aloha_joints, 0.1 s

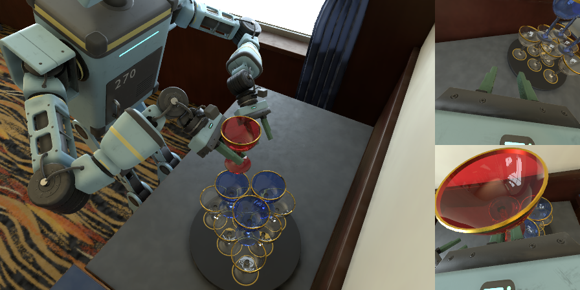R joints 90 41 -62 120 34 -81 -121, 581 -143 340, 81 16 -56, 19 -98 0, 12. L joints 78 45 -79 116 20 -48 -124, 546 98 171, 71 -44 -56, -52 -85 1, 44. Torso joints 449. Base. Camera 798 -585 920, -36 57 -74, 84 54 0
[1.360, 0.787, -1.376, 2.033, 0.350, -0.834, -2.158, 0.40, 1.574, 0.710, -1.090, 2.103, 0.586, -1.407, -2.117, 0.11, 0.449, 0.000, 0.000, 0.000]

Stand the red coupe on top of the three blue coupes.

[1.359, 0.788, -1.376, 2.033, 0.350, -0.833, -2.158, 0.40, 1.576, 0.721, -1.084, 2.018, 0.591, -1.355, -2.150, 0.07, 0.449, 0.000, 0.000, 0.000]
